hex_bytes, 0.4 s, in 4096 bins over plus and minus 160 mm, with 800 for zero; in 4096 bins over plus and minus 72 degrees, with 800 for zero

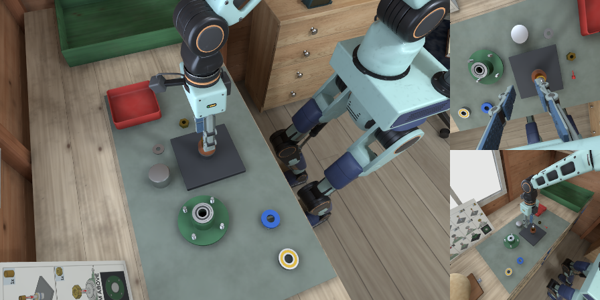R -31 561 387, -1 100 -1, -36 1 93, 44. Base. Camera 748, 2 85 52, 100 -3 0

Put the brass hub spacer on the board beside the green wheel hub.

7499CE913800800800AD9800800800
